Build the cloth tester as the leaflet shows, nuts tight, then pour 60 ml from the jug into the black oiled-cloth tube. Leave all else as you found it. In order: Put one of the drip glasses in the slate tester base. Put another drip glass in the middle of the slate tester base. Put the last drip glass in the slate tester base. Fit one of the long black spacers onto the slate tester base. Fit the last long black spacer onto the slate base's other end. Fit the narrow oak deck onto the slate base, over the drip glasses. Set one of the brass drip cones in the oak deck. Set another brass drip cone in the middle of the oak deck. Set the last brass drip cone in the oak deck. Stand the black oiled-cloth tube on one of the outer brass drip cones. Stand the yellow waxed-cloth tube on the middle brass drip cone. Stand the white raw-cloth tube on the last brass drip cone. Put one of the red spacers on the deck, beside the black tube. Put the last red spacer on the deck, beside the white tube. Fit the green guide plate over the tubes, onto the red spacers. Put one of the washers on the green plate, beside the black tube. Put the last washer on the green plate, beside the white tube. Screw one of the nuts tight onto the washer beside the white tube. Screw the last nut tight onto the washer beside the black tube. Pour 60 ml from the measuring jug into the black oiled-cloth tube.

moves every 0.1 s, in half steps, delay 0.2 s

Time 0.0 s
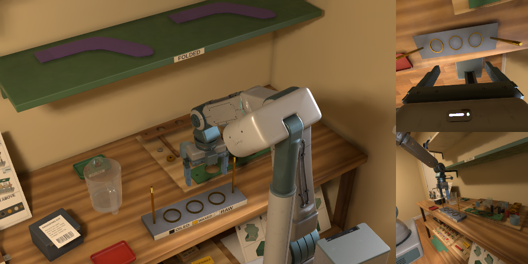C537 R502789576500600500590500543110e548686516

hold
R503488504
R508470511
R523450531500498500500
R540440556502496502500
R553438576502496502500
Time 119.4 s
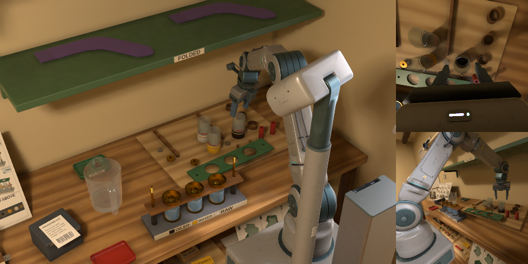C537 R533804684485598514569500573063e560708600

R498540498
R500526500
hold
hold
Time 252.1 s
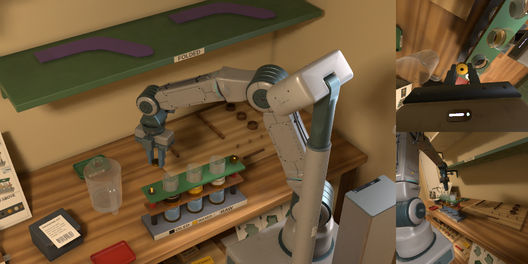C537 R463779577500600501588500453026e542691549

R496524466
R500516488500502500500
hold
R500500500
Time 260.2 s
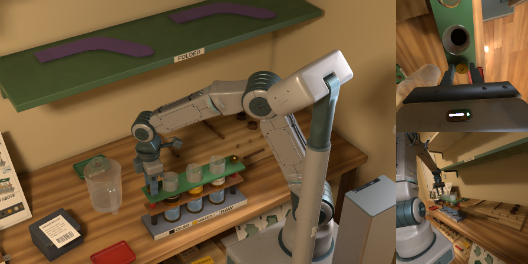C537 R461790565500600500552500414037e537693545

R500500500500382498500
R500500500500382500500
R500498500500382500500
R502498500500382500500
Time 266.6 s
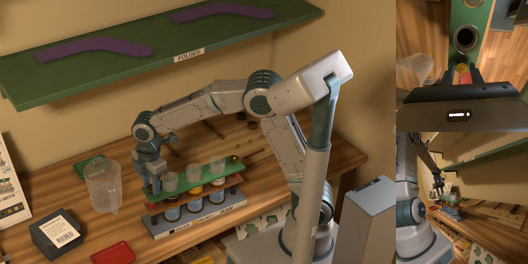C537 R461790565500600500574500433037e537693546

R500498500500382500500
R502500500500382500500
R500500500500382500500
R500500500500382500500
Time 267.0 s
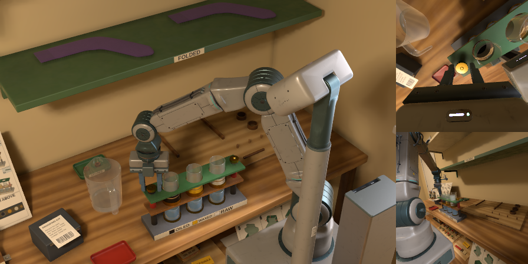C537 R461789565500600500600500508037e538693549

R500500500500382500500
R500500502500380498500
R500500500500380498500
R500500500500382500500
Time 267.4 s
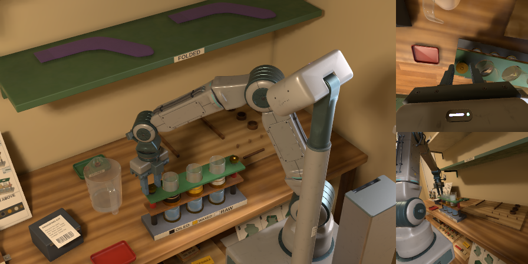C537 R461789565500600500554500584037e539693553

R502500500500382500500
R502500500500382500500
R500500500500382500500
R500500500500382500500
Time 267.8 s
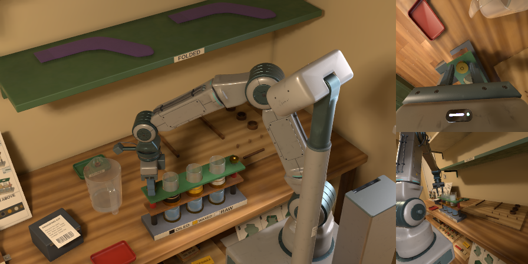C537 R461789565500600500485500599037e539693556

R500500500500382500500
R500500500500382500500
R500500500500382500500
R500498502500382500500e502502514
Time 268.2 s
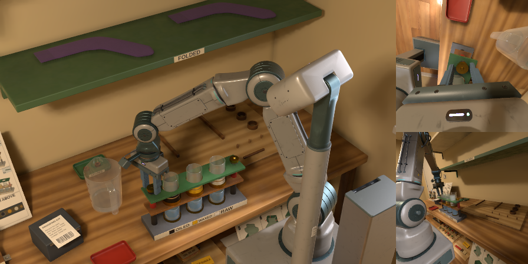C537 R461790565500600501412500548037e540694560

R500500500500382500500
R500500500500382500500
R500500500500384500500
R500498502500402500500
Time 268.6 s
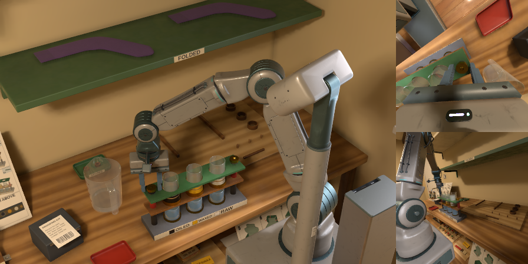C537 R461790565500600501405500469037e541694564

R500500500500426500500
R500500498500458500500
hold
hold
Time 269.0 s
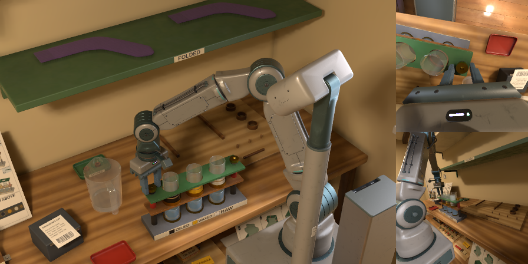C537 R461789565500600501433501426037e541695567

hold
R500500502500524500487
R500500502500552500500
R500500500500584500500
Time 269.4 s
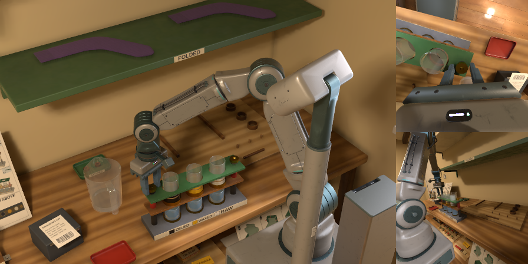C537 R461789565500600501435500424035e541695567

R500500500500606500500
R500500500500616500494
R500500500500618500500
R500500500500618500500
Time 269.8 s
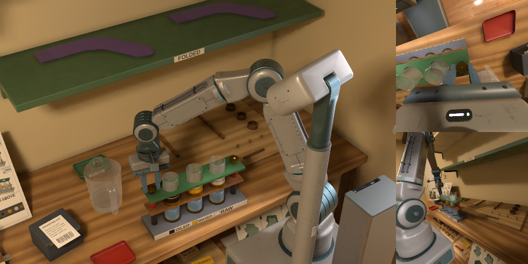C537 R461789565500600500401500485028e540694563

R502500500500618500500
R502500500500618500500
R502500500500620500500
R502500500500620500500
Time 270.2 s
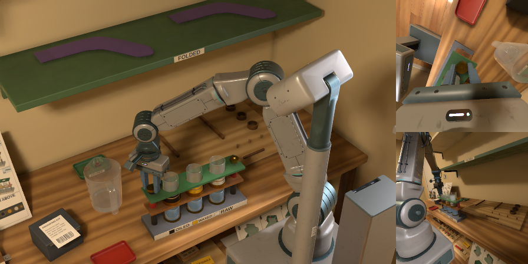C537 R461789565500600500422500562028e540694559

R502500500500618500500
R502500500500618500500
R502500500500618498500
R502500500500618498500
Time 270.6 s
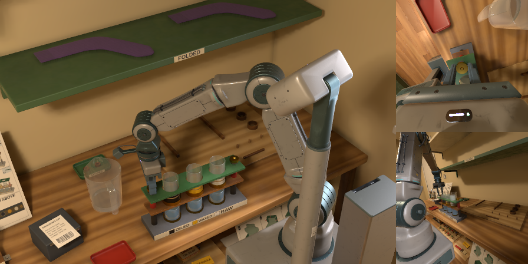C537 R461789565500600500492500600028e539693555

R500500500500614500500
R500500500500588500500
R500500500500560500500
R500500500500544500500
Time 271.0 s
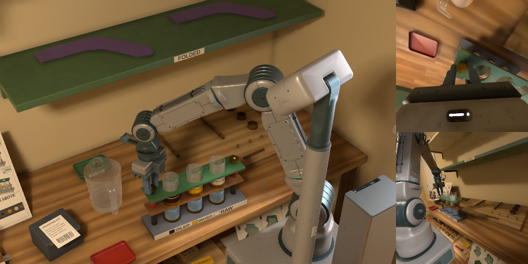C537 R461790565500600500557500582028e539693553

R500500500500540500500
R500500500500538500500
R500500500500542500500
R500500500500570500500
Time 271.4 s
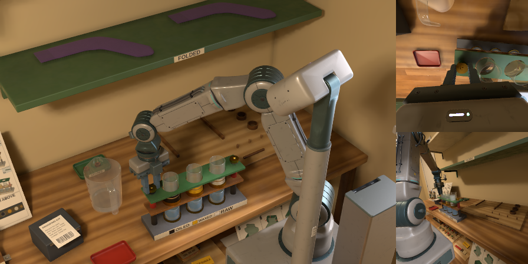C537 R461790565500600500580500560028e538693552

R500500500500598500500
R500500500500614500500
R500500500500618500500
R500500500500618500500
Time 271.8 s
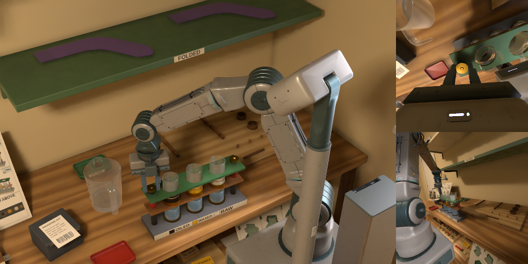C537 R461790565500600499600500501028e538693549

R500500500500618500500
R500500500500618500500
R502500502502616500500
R502500502502598500500
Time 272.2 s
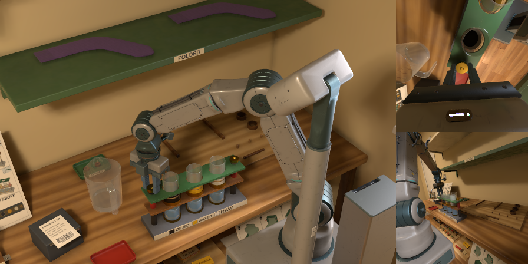C537 R461790565500600499569500428027e537693546

R502500500500574500510
R502500500500534500500
R502500500500500500500
R500500500500482500500
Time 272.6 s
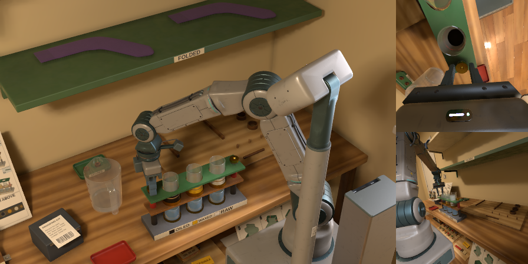C537 R461790565499600500524500403037e537693544

R500500502500478500500
R500500502500478500500
R500500500500472500500
R500500500500442500500
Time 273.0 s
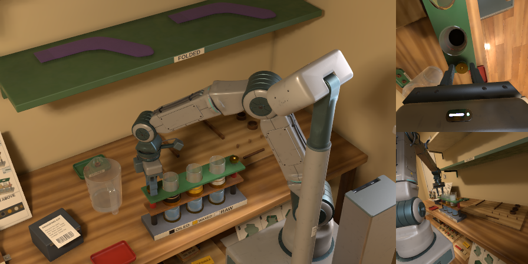C537 R461790565499600500535500406037e537693545

R500500500500406500500
R500500500500386500500
R500500500500382500500
R500500500500382500500
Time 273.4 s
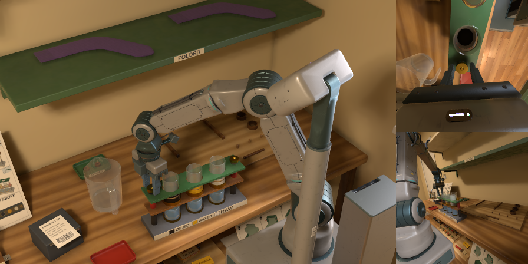C537 R461790565500600499574500433037e537693546

R500500500500382500500
R500500500500382500500
R500498500500382500500
R502498500500382500500
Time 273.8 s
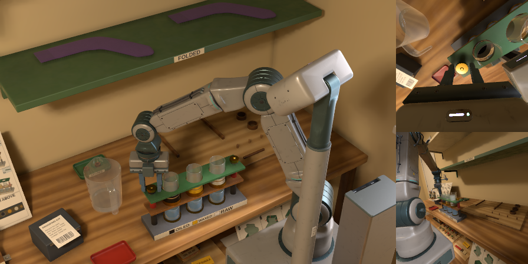C537 R461790565500600500600500508037e538693549

R502500500500382500500
R500500500500382500500
R500500500500382500500
R500500502500380500500
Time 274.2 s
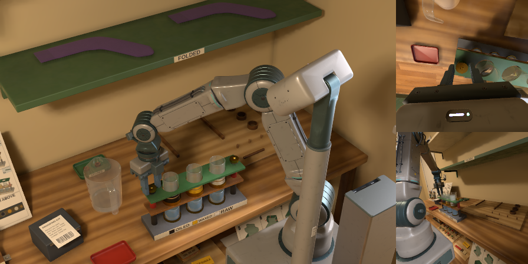C537 R461790565500600500554500584037e539693553

R500500500500380500500
R500500500500382500500
R500500500500382500500
R502500500500382500500
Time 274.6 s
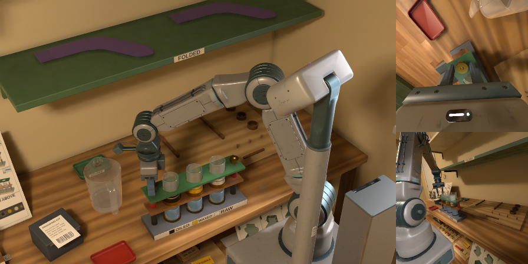C537 R461790565500600500485500599037e539693556

R500500500500382500500
R500500500500382500500e502502512
R500500500500382500500
R500500500500382500500
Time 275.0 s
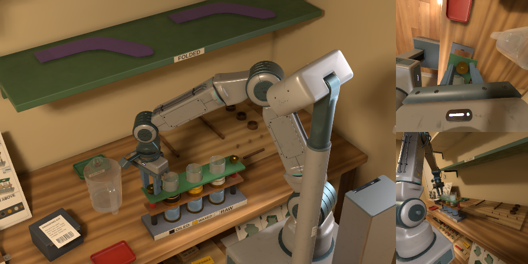C537 R461790565500600500418500557037e540694559

R500500500500382500500
R500500500500382500500
R500498500500384500500
R500498500500402500500
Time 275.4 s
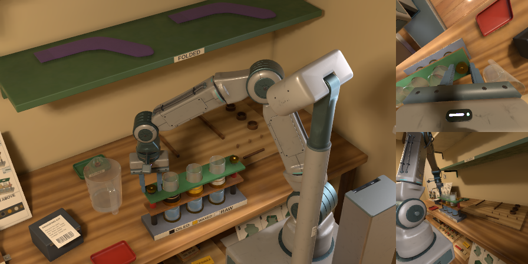C537 R461790565500600501405500469037e540695564

R500500500500426500500
R500500500500458500500
hold
hold
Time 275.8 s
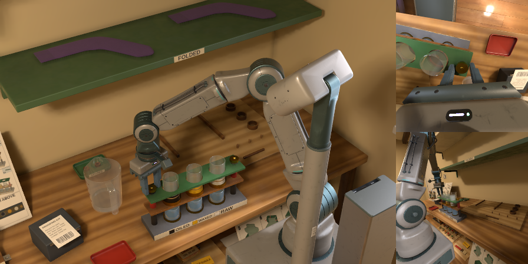C537 R461790565500600501433501426037e541695567

hold
R500500500500524502487
R500500500500554500500
R502500500500584500500
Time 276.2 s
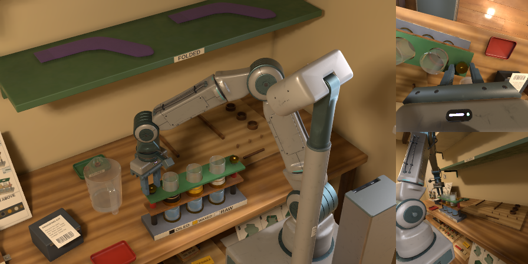C537 R461790565500600501435501424037e541695567

R502500500498604500500
R502500500500616500494
R502500500500618500500
R502500500500618500500
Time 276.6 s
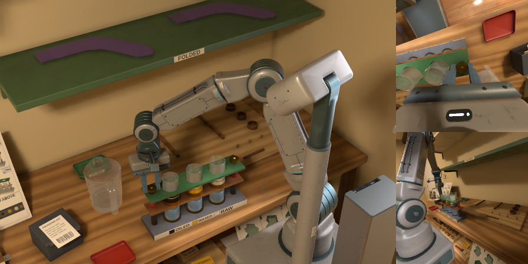C537 R461790565500600500403500475028e541695564

R502500500500618500500
R502500500500620500500
R500500500500620498500
R500500500500618498500
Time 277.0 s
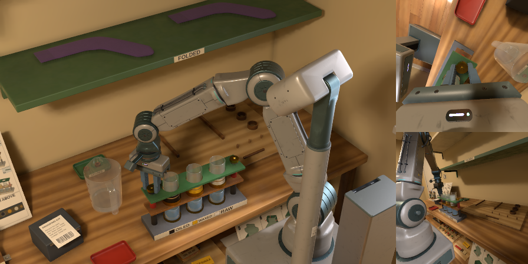C537 R461790565500600501416500554028e540694560

R500500500500618500500
R500502500500618500500
R500502500500618500500
R500502500500618500500
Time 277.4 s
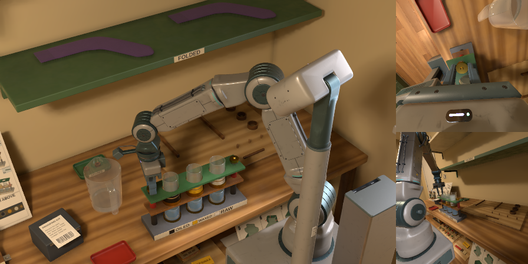C537 R461790565501600500482500598028e539693556

R500502500500618500500
R500502500500618500500
R500502500500618500500
R500502500500620500500
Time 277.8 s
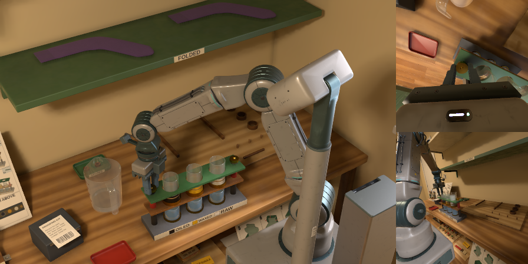C537 R461790565500600500559500581028e539693553

R500502500500620500500
R500502500500618500500
R500502500500618500500
R500502500500618500500
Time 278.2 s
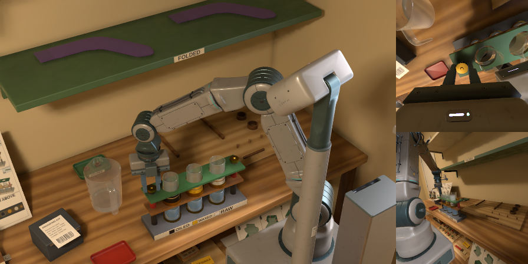C537 R461790565500600499600500501028e538693549

R500502500500618500500
R500502500500618500500
R502502500500616500500
R502502500500598500500
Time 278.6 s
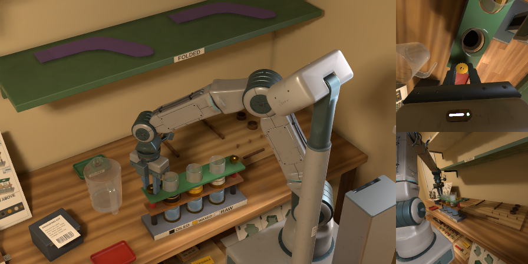C537 R461790565500600499576500435028e538693547

R502502500500570500510
R502502500500518500509
R502502500500466500500
R502502500500420500500
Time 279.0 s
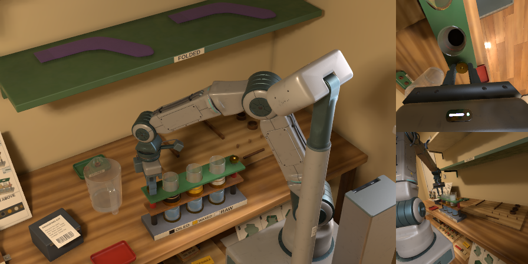C537 R461790565499600500526500404028e537693544

R502502500500394500500
R502502500500382498500
R500500500500380500500
R500498500500380500500
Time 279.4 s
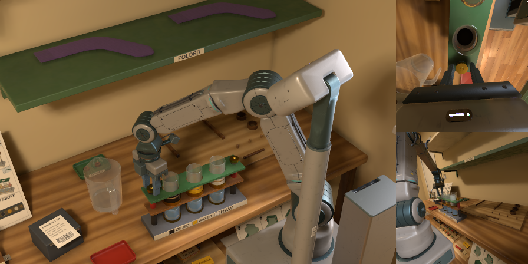C537 R461790565499600499573500432037e538693546

R500498500500380500500
R500498502500382500500
R500500502500382500500
R500500502500382500500
